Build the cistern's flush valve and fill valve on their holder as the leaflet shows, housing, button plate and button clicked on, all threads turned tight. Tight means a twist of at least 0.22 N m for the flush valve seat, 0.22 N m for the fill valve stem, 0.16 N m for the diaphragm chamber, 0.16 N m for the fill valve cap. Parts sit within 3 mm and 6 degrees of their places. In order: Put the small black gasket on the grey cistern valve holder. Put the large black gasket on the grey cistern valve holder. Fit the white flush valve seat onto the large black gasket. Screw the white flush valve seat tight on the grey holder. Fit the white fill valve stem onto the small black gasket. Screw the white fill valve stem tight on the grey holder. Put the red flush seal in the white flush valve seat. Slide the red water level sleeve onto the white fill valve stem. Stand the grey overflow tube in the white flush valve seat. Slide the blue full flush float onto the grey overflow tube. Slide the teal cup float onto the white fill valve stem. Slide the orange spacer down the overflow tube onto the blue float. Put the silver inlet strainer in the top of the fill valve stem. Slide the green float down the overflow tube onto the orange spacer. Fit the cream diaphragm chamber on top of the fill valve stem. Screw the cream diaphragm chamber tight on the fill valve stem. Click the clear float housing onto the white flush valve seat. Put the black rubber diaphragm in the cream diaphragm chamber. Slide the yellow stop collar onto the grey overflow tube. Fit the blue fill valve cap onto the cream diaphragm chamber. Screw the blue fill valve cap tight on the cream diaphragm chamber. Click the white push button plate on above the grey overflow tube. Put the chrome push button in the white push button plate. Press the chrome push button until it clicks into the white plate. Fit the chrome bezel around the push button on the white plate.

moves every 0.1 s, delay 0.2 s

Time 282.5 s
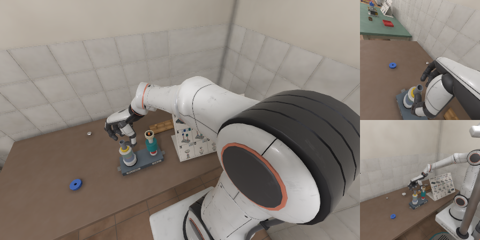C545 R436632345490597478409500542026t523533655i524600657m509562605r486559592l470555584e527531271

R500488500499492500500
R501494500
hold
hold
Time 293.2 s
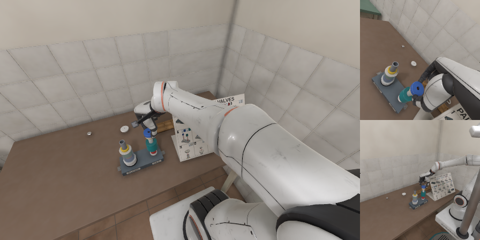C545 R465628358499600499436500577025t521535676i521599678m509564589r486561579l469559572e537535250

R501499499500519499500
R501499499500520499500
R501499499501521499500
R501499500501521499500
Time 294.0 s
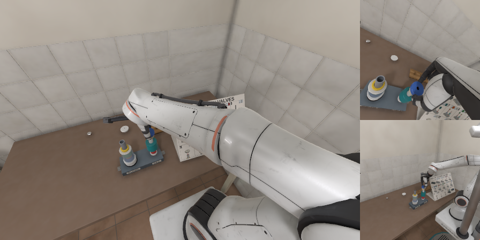C545 R465628358499600500492500600025t522535676i521599678m509564589r486561579l469559572e543535254

R500500500500541499500t499508498
R500500500499547499500
R500500500499552499500
R500500500499555499500
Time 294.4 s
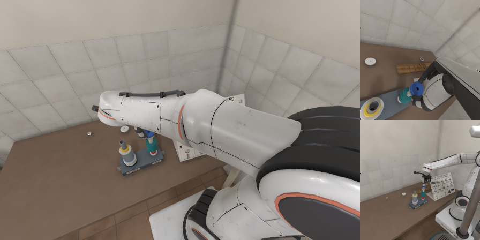C545 R465628358498600501547500589026t521534676i522598678m509564589r486561579l469559572e536532265

R500500499499557499500t502511498
R500500500498557499500
R500500500498556500500
R501501500498556500500
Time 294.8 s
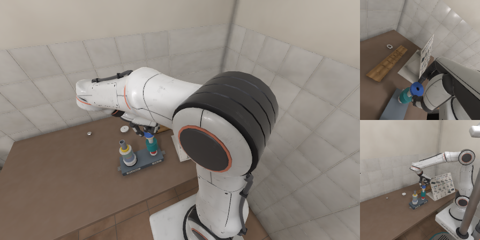C545 R465628358499600503597500525026t520534676i522598678m509564589r486561579l469559572e515532281

R501500500498556500500
R501501501499556501500
R501501501499553501500t502507499i501494499
R502500500499537502500t500502500i500498500
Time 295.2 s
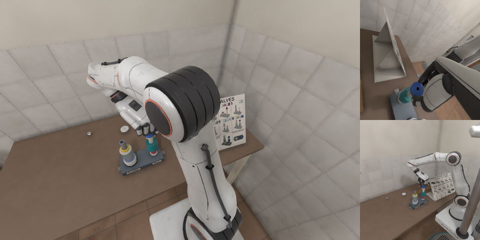C545 R465628357502600502583500444025t520534676i522598678m509564589r486561579l469559572e502538296

R502500500499515502500t500499500i500501500
R502500499499482502500t501498500i500501500
R502501499499455502500t501498500i500502500
R501500499500443501500t500498500i500502500
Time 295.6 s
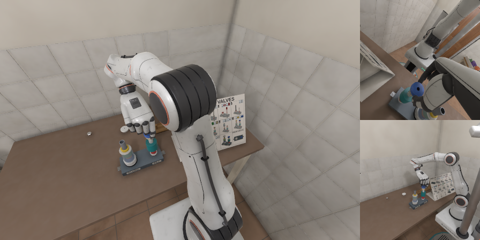C545 R465628358501600501554500416028t519532676i521599678m509564589r486561579l469559572e502540303

R501499499500441500500t499495500i500505500m500499503r500499502l500499502
R501499499500441500500t500496500m500499508r500498506l500498505
R501499499500441500500t501497500m500498510r500498505l500498504
R501498499500441500500i500501500m500499510r500498509l501498507
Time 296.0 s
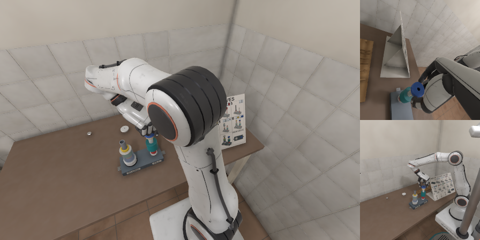C545 R465629358499600500599501483034t520528676i521604678m509563591r486560581l469559573e504536294

R501498499501442500500m500500507l501500505
R501499499501444500500m500501505r500499506l500500504
R501499499501444500500t500503500i500498500r500500504l501499504
R500499499501447501500t500505500i500495500
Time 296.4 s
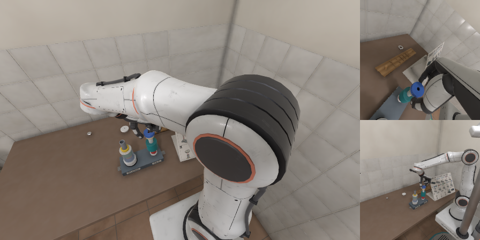C545 R465629358500600499576501565036t521527676i521606678m509562603r486558590l469557581e519531278

R501499499500451502500
R501499499501465502500t500504500i500495500
R501498500502484501500t500504500i500495500
Ri500499500
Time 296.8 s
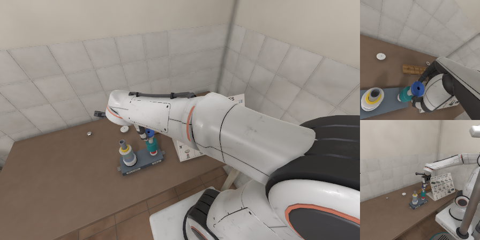C545 R465630358501600498511502599029t521531676i522601678m509562605r486557594l470555584e538533262

Rt500499500i500498500
Rt500503499i500495499m500500499r500500499l500500499
R501500500500512501500t501508498i501491498m500499495r500500496l500500496
R500500499500532501500t501510499i501490498l501501496
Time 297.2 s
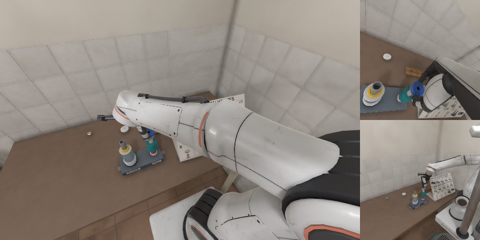C545 R465629358501600500504500600028t521532677i521601678m509562605r486557594l470555584e541534259

R499500500500546500500m500500495r499500496l501501496
R499500500500552499500i501490498m500500495r499500496l501501496
R500501500499555499500t501509498r500500496
R500501500499555499500t502510498i501489498m500500496r500501496l500501497
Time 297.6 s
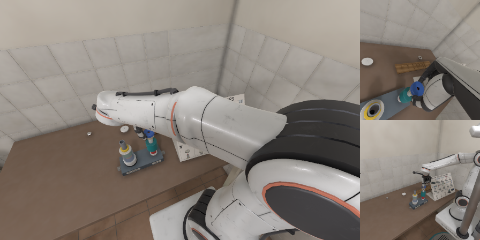C545 R465629358499600500552500585025t521534677i522599678m509562599r486557589l470556579e533532267

R500501500499555499500m500500496r500501496l500501497
R500501500498556500500
R501501501498556500500i501490498m500501496r500501496l500501497
R501501501498555500500
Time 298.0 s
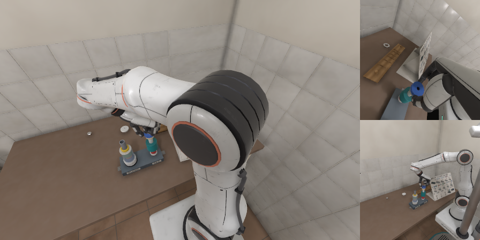C545 R465629358499600502598501519025t521534676i521598678m509562593r486558584l470558575e513533282

R501502500499556500500
R501502500499556500500m500502499r499502499l500501499
R501501500499549501500t502506499i501494499m500501499r500501499
R502501500499533501500t500501500i500499500m500499500r500499500l500500501
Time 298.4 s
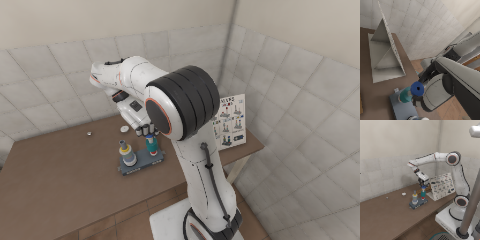C545 R465629358500600502580501440026t520534676i521598678m509563590r486559580l469559573e502538297

R502501500499509501500t500499500i500501500l500499501
R502501500499476501500t501499500i500502500m500499501
R501500499499452501500t501498500i500502500
R500499499500442500500t500498500i500502500l501500500
